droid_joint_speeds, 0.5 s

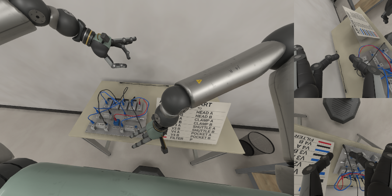R joints 111 15 -106 137 -62 -1 97, 312 0 1050, 4 16 -99, -41 90 13, 41, tips 0 -35 145, 23 103 129, 0 24 147, -23 103 129. L joints 124 61 -105 106 -47 38 123, 561 155 1316, 20 -74 -64, -74 31 -59, 25, tips 0 25 144, 23 -99 132, 0 -17 145, -23 -99 132. Torso joints 832. Base. Head 6 49. Camera 133 11 1555, 65 6 -76, 10 -99 0

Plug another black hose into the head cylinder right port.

[-0.39, -0.47, -0.34, -0.33, 0.06, -0.50, -0.11, 0.76, 0.000, 0.009, -0.001, 0.000, 0.001, -0.003, 0.000, 0.001, 0.000, 0.000, 0.001, 0.002, -0.02, 0.02, 0.01, 0.00, 0.04, 0.00, 0.01, 0.76, 0.000, -0.005, 0.000, 0.000, -0.003, -0.003, 0.000, 0.000, 0.000, 0.000, -0.002, -0.001, -0.001, 0.000, 0.000, 0.000, 0.00, 0.00]
